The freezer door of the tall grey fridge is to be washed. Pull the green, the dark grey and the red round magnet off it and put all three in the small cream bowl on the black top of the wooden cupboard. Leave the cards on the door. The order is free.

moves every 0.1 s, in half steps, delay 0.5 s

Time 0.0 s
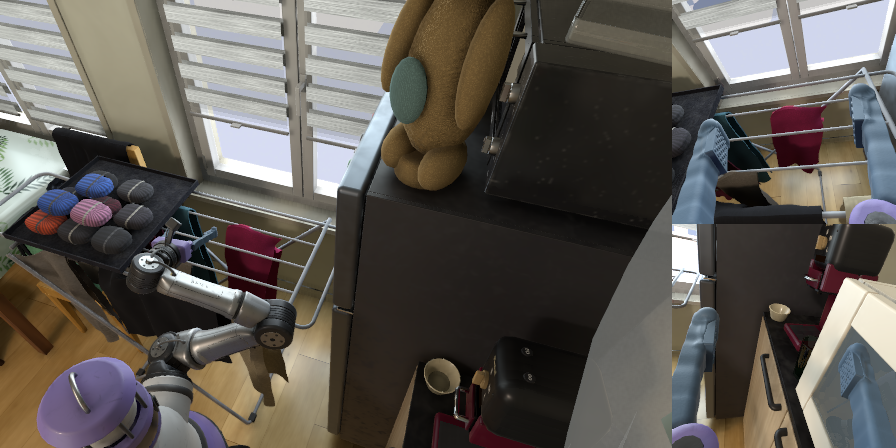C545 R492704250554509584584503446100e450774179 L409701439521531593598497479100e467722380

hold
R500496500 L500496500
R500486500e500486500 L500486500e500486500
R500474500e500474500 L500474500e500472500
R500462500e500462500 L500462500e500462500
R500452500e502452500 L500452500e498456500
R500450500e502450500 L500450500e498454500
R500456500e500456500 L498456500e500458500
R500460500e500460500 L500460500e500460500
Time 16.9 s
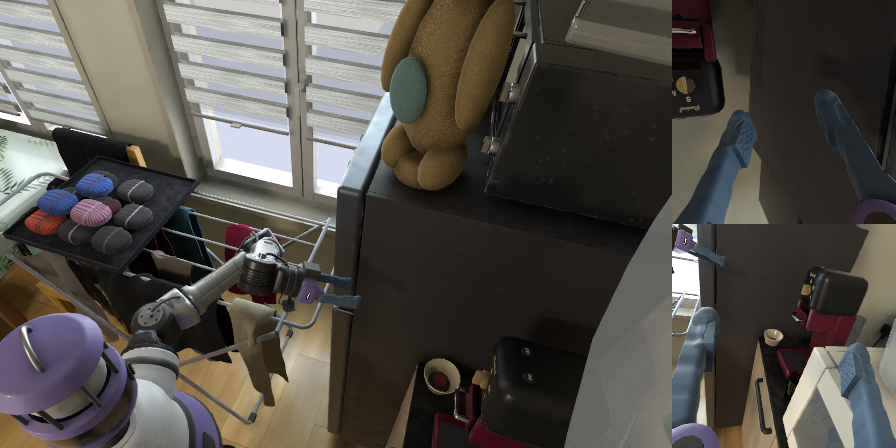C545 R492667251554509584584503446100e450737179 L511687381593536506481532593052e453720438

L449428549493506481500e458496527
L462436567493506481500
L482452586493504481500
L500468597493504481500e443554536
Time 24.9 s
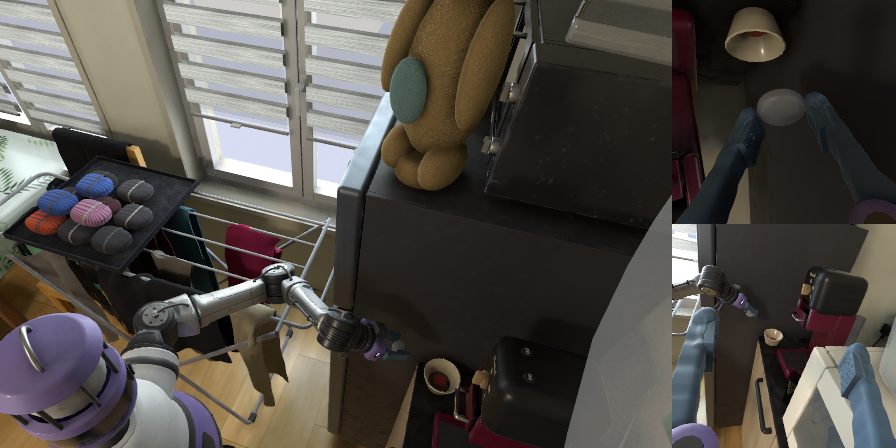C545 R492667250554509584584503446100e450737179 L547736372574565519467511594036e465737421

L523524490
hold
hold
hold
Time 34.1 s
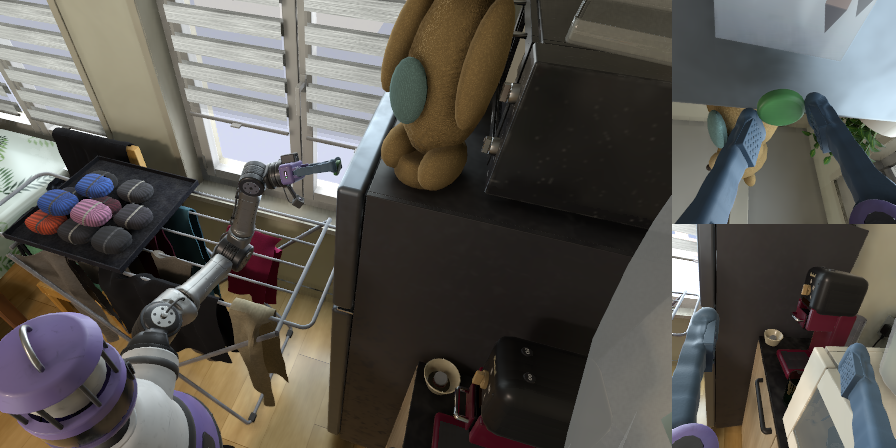C545 R492667251554509584584503446100e450737179 L501650444595470490525549584036e426743453

L489544407507496521500
L504554410508496523500
L519562418508496525500
L535568429508496525500
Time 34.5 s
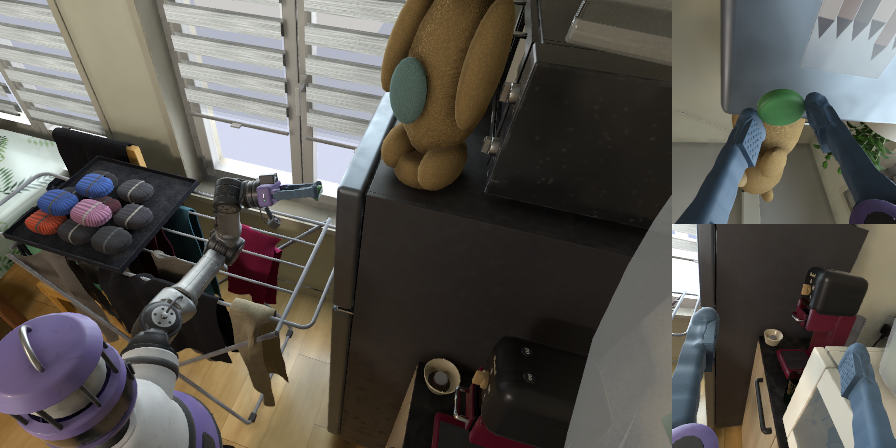C545 R492667251554509584584503446100e450737179 L492654428598480491517548586036e420740456

L547574442508496525500
L555578455508494525500
L563578463508494525500
L566578467508494525500
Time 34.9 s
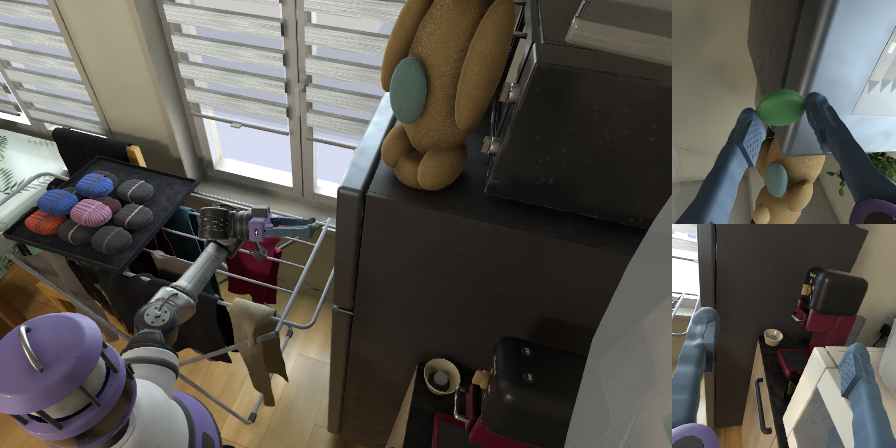C545 R492667250554509584584503446100e450737179 L490666405600499495505544590036e423730456

L566578469508494527500
L566578471508494527500
L566578471508494525500
L566576471508494525500
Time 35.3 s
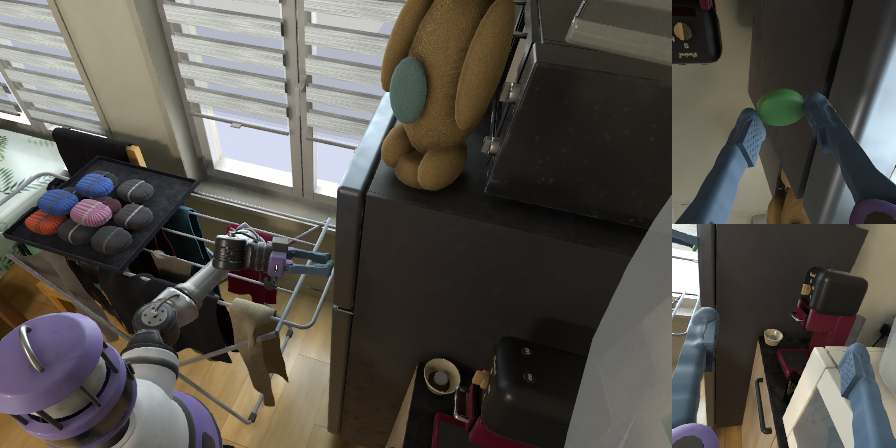C545 R492667250554509584584503446100e450737179 L501682392598518500493538592036e436728450

L566576471508494525500
L566576469508494523500
L564578469508494523500
L564578469508496523500
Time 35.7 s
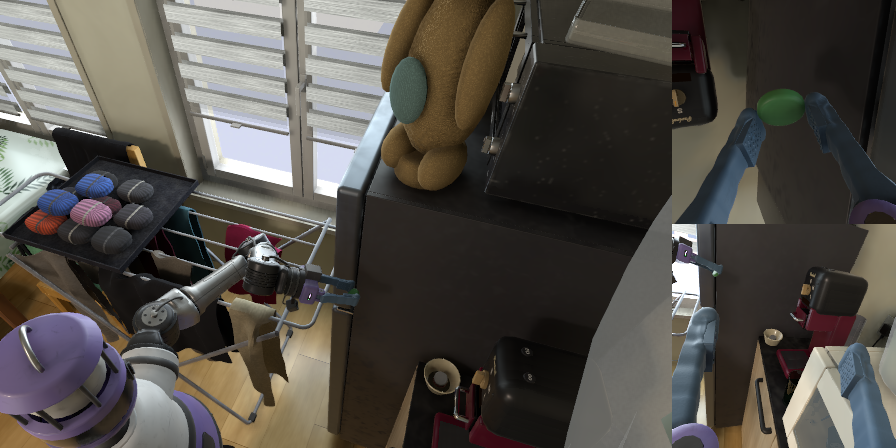C545 R492667250554509584584503446100e450737179 L516700386593537506481530594036e447731442

L566576471506496521500e531506456
L566576471505496519500
L566574471507496517500
L566574469507496517500
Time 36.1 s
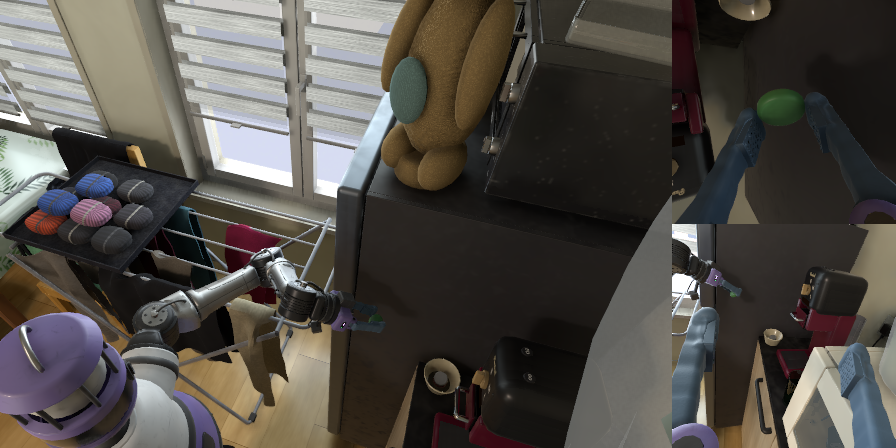C545 R492667250554509584584503446100e450737179 L531717379583553514472519594036e457733432

L564574469505496515500
L562572472502498512500
L559566474502498510500
L543548481
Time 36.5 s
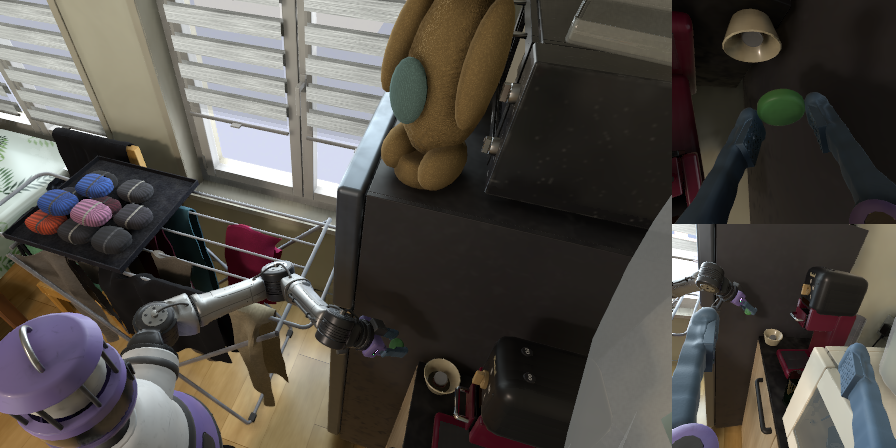C545 R492667251554509584584503446100e450737179 L546734372573566520466509594036e465735422

L528530485500500502500
L513514494
hold
hold
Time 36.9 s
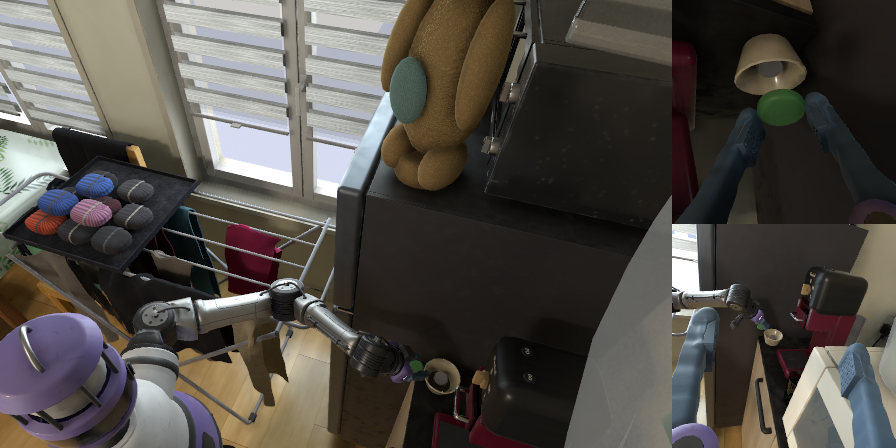C545 R492667250554509584584503446100e450737179 L560751366564573525463501593036e471738408

hold
L515508506
L531516513
L544522519
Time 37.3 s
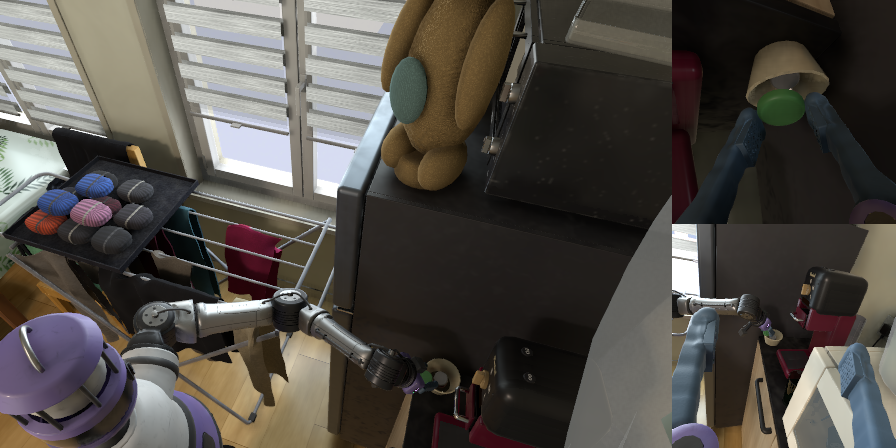C545 R492667250554509584584503446100e450737179 L565757363562574525463500593036e474739400

L550528520
L546534519
L535538515e503500483
L522532511
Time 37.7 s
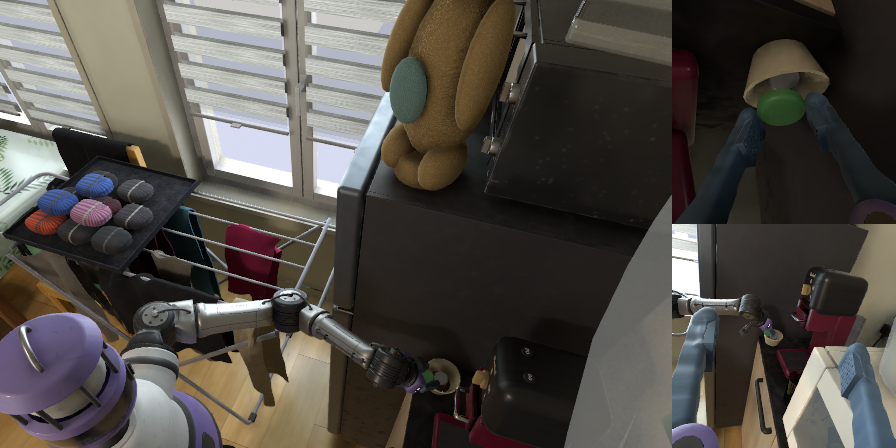C545 R492667250554509584584503446100e450737179 L566757364562574525462500593036e474739400

L511520504
L504512501
hold
hold
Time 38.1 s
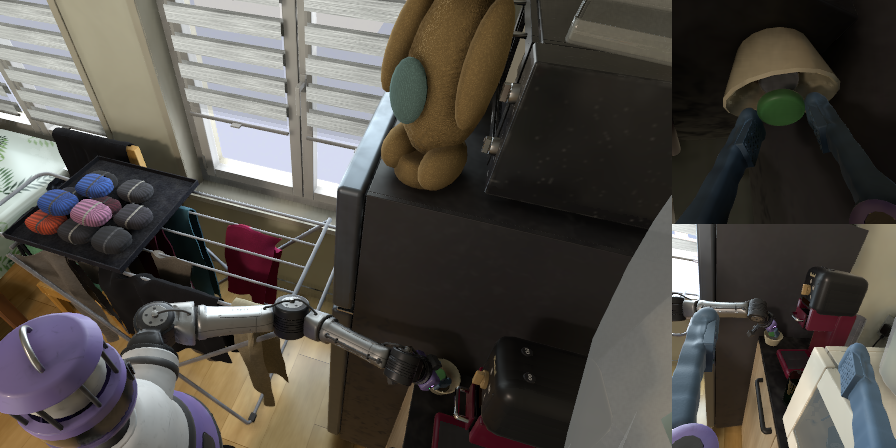C545 R492667250554509584584503446100e450737179 L577765369562574525462500593036e475739395

hold
L500500500500500500510
L500500500500500500503
L496490499
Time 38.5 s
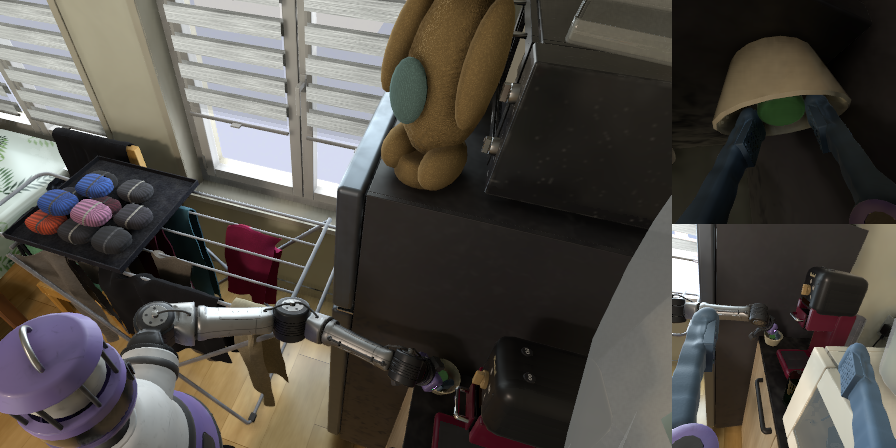C545 R492667250554509584584503446100e450737179 L580769370563574525463500593036e475739393

L491472495
L478452491
L461438484
L446430478
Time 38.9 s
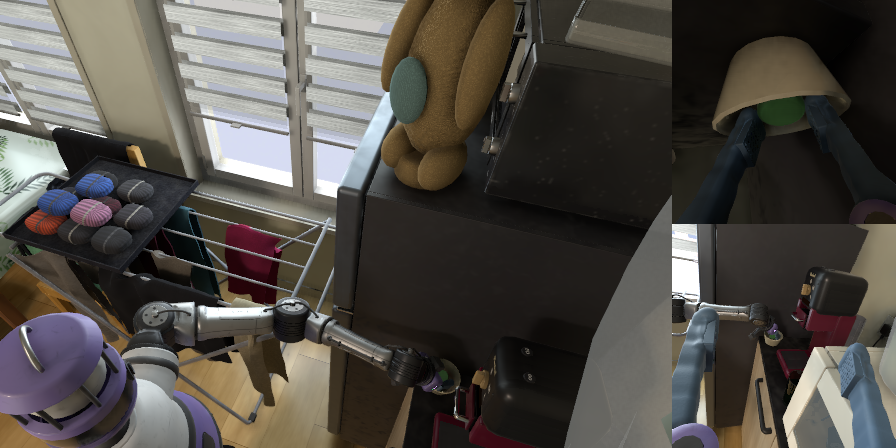C545 R492667250554509584584503446100e450737179 L580769370563574525463500593036e475739393

L435430476
L433434472500500500540e498478523
L437438474
L446450478500500502540
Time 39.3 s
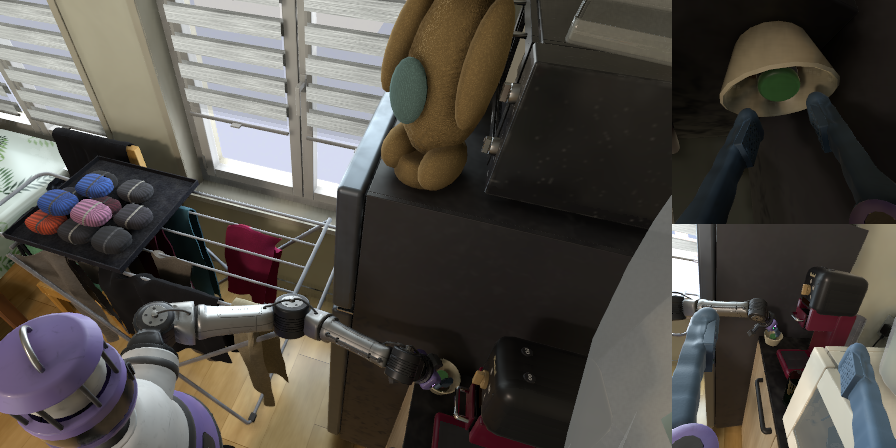C545 R492667250554509584584503446100e450737179 L576761368563574525463500593039e475738395

L463466484500500502540
L478480491500498502520
hold
hold
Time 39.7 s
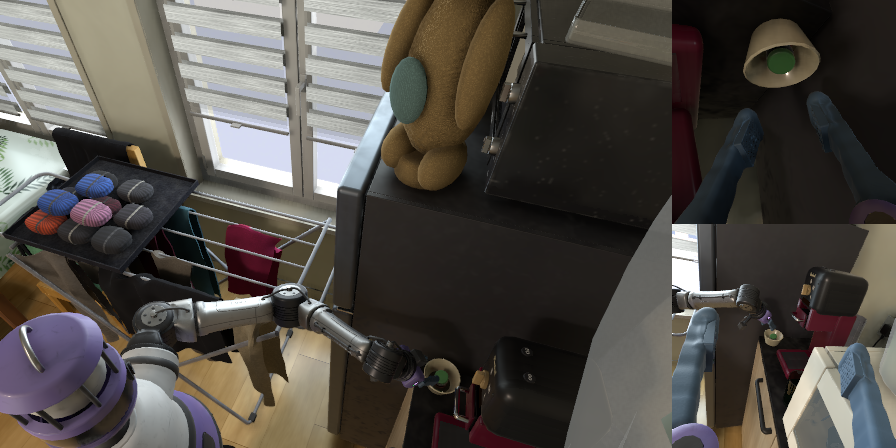C545 R492667251554509584584503446100e450737179 L562746363563573525463500593047e474734401

hold
hold
hold
hold
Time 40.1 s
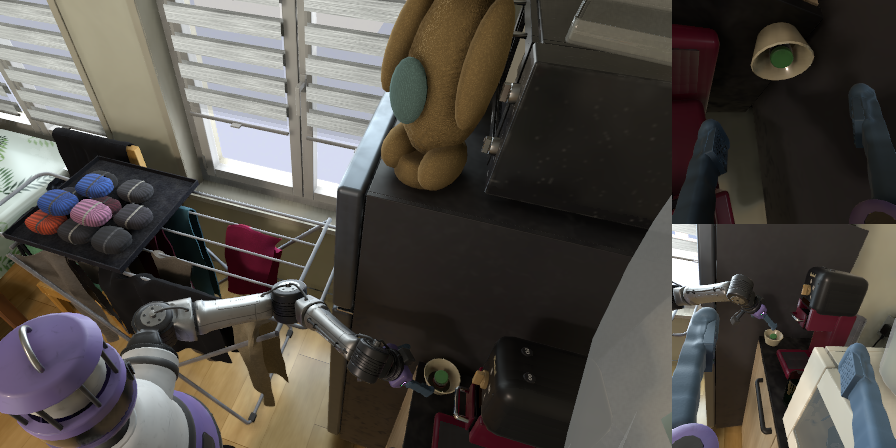C545 R492667250554509584584503446100e450737179 L555739360563574525462500593100e474732402

hold
hold
hold
hold
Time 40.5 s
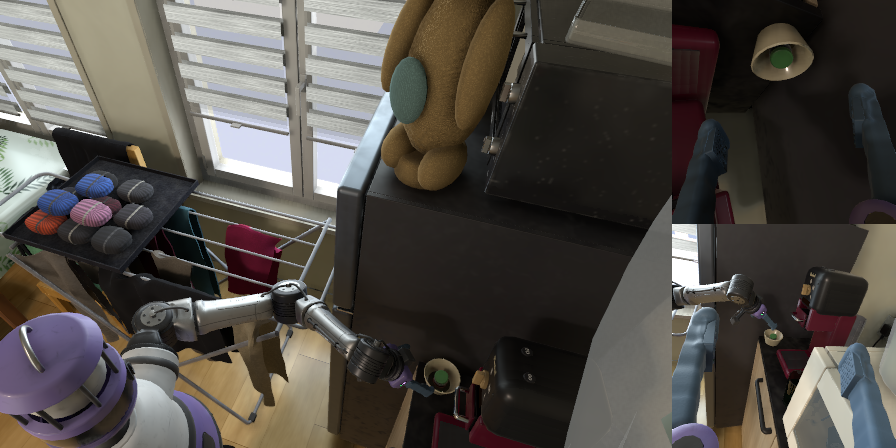C545 R492667250554509584584503446100e450737179 L555739360562574526462500593100e474731402

hold
hold
hold
hold
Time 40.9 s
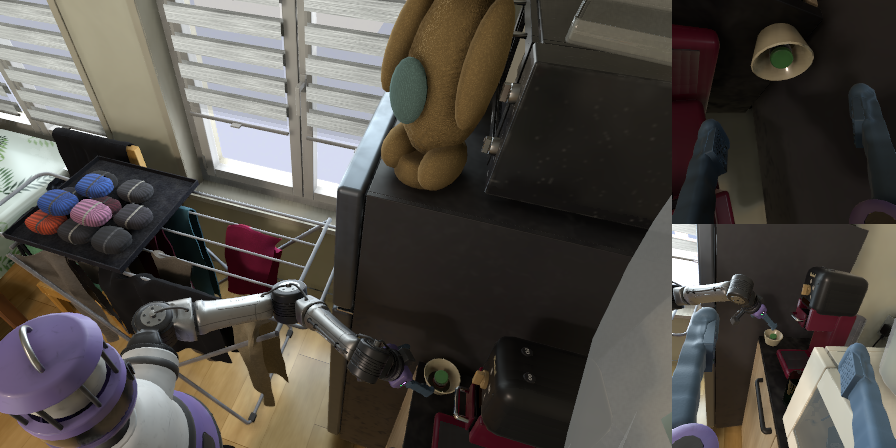C545 R492667250554509584584503446100e450737179 L555739360562574526462500593100e474731402

hold
hold
hold
hold
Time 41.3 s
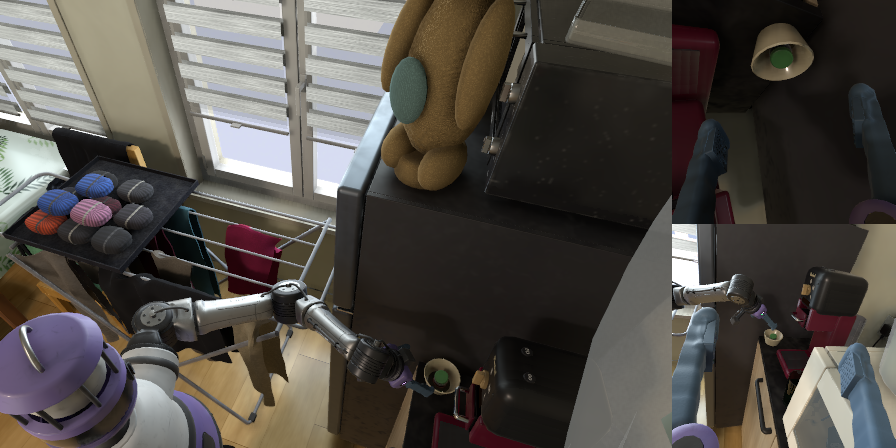C545 R492667250554509584584503446100e450737179 L555739360562574526462500593100e474731402

hold
hold
hold
hold
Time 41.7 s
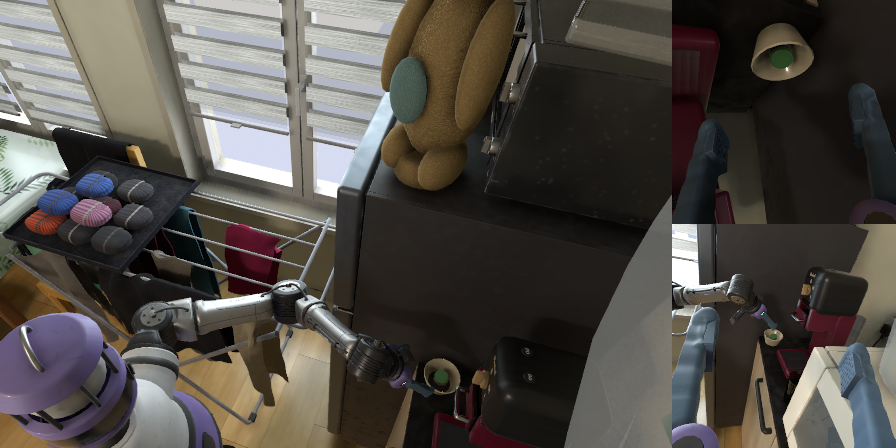C545 R492667250554509584584503446100e450737179 L555739360562574526462500593100e474731402

done
